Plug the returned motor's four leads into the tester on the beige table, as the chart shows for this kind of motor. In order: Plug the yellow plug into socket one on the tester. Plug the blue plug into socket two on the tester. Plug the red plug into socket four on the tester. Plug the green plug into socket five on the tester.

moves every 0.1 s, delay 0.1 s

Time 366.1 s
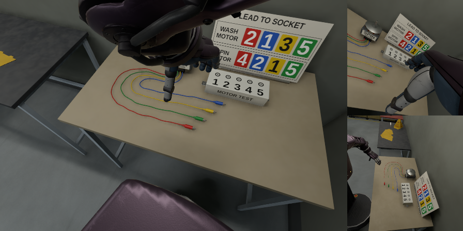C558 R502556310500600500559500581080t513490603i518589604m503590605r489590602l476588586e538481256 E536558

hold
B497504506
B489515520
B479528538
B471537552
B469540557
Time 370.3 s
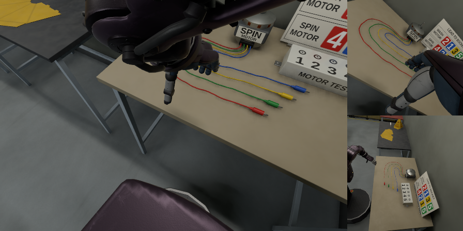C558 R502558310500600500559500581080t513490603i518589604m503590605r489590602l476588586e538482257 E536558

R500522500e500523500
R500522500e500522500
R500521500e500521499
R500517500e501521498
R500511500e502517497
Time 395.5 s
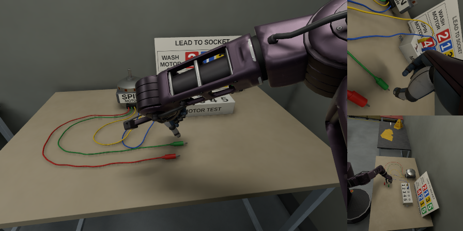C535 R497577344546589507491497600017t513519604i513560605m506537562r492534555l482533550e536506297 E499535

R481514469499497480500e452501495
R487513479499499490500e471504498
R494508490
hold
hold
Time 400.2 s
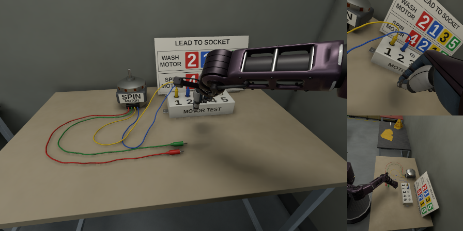C535 R514568363492599510509491599000t513534604i514545605m505537562r491534555l482533550e570515294 E499535

R479506459497493470500t500487500
R468515459497492467500i499507500e439470501
R463522464497492467500e425476502
R460527469497492467500e415486502
R464529474497493471500
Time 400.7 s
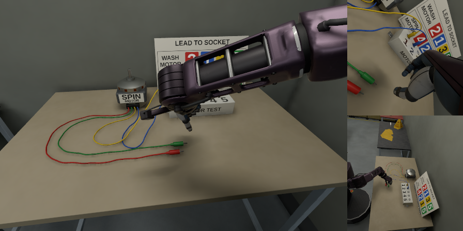C535 R504573345540591508492495600016t513519604i513559606m505537563r491534555l482533550e540503295 E499535

R474525482498495480500e450512508
R485518490499498490500e475515510
R494509496e493510507
hold
R500500499500500500500
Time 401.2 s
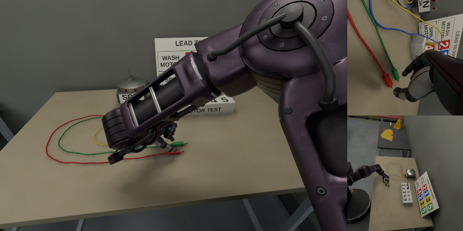C535 R495582339561579509486500599017t513519604i513559606m505537563r491534555l482533550e526508298 E499535

hold
hold
R499504499
R499510499500499500500
R499515499
R500517500
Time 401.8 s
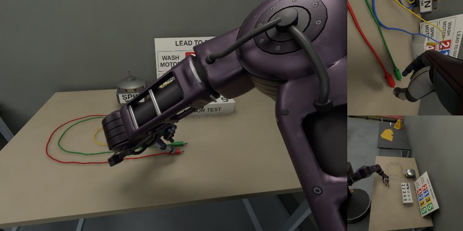C535 R495585339561579509485500599017t513519604i513559606m505537563r491534555l482533550e526510299 E499535

R500515500
R499510499
R499505499
hold
hold
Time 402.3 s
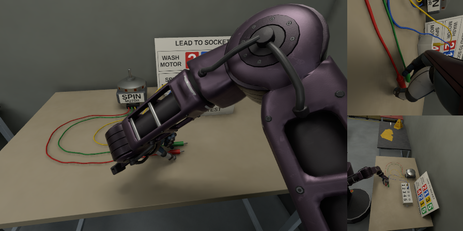C535 R495590339561579509485500599017t513519604i513559606m505537563r491534555l482533550e524513301 E499535

Rt500503501i500496500
Rt500504500i500494500
Rt500505500
Rt500506500i500494500
Ri500494500
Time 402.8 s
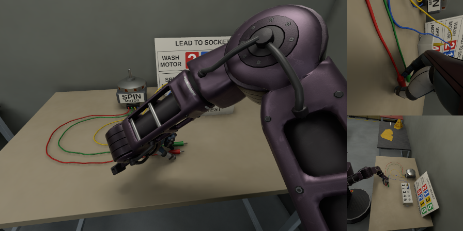C535 R495590339561579509485500599009t512523605i513554606m505537563r491534555l482533550e524512301 E499535

Rt500504500i501493500
Rt500505500i501493500
Rt500505500i501492499
Rt500503499i501494498
Rt501508497i502490496m500500498r500500499l500500499
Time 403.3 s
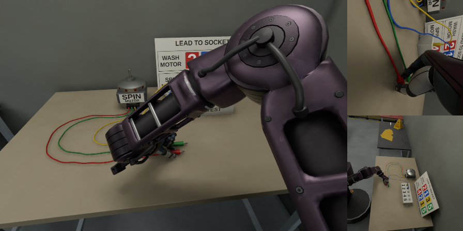C535 R495590339561579509485500599004t512526605i513549607m505537563r491534555l482533550e524512301 E499535

R500500499t502513495i503486494m500500497r500500497l501500498
R500497499t501510497i501490497
R500492499t501510497i501489496m500500497l501501498
R503483503500501506500t501509498i501490497m500500497r500500498l501500498
R507475508501503513500t501505499i501493498r500500498l500500498e525481490
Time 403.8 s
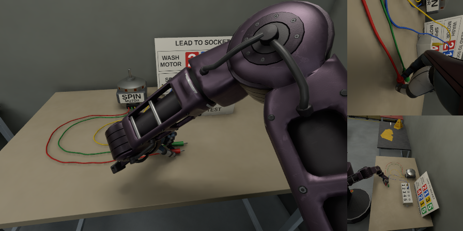C535 R496587339559580509486500599003t512527605i513549606m505537558r492534552l483533547e527511300 E499535

R515470518502505521500t501506498i501494498m500500497r500500498l500500498e541481489
R522468528503507526500r500501499e559492494
R528471536503507530500r500501499l500501499e569505498
R532476540503507530500e566512497
R532480541503507530500e558517495
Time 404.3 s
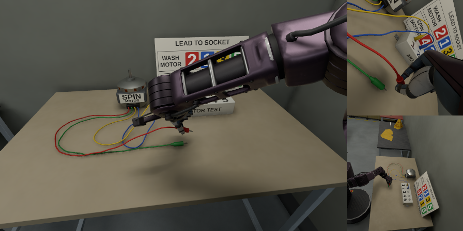C535 R507573355515598508500492600004t513526604i513549606m505537556r492534550l482534545e554508297 E499535

R532482542503508530500t501507498i501493498r500501500e551522495
R531486542503508530500t501508498i501492498e544525496
R531487543503508531500t501510498i502491497r500501499
R530489542503507530500t501511497i502489496m500500498r500501498l500501499
R531490544504507531500t501512497i502488496
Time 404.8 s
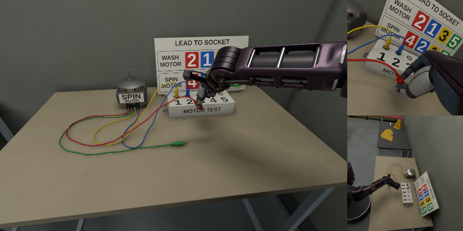C535 R519567375470595512516492598003t513527605i514548606m505537555r492535549l482534544e574521296 E499535

R530493544504508530500t501513496i501488495l500501499
R528495545503508530500m500501499r500500499l500500499
R525497546503507529500i502488495
R523501547503507527500
R516507537503505518500
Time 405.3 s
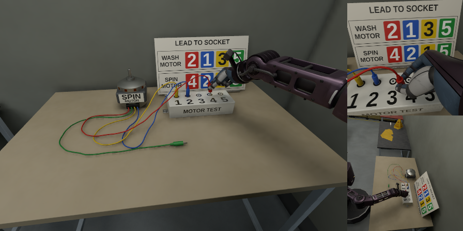C535 R533564398430568523531499595004t512527605i513548605m505538553r492536547l482535543e576539301 E499535

R505512523502502508500
R498509509
Rt502509497i502492497m500500499
Rt502506499i501495499m500499500
R498499499500501500500m500499501r500500501l501500501
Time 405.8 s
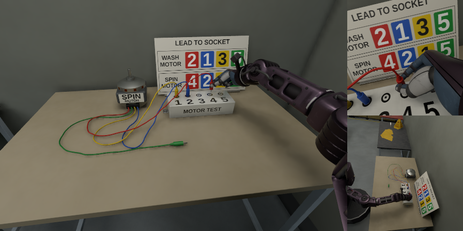C535 R534567404426562525532500595004t513527604i514549606m505538553r492536547l482535543e572545305 E499535

Rt501506498m500499502
R498499499500500500500m500500502r500500502l500499502
R499499499
hold
hold
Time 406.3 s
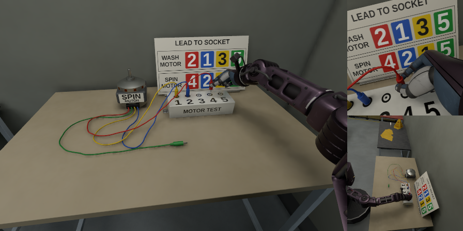C535 R534567405426562525533500594004t513527604i514549606m505537555r492536550l482534545e572545305 E499535

hold
hold
R498498499
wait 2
R499499498
hold
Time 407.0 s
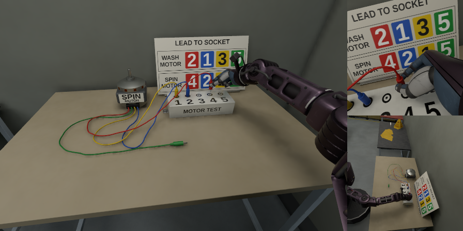C535 R534567404426562525533500594004t513527604i514549606m505537555r492536550l482534545e572545305 E499535

hold
R500502499504500504500
R501505499507500507500
R501507499506500506500i501492498m500500501l501500500
R500506499i501493498
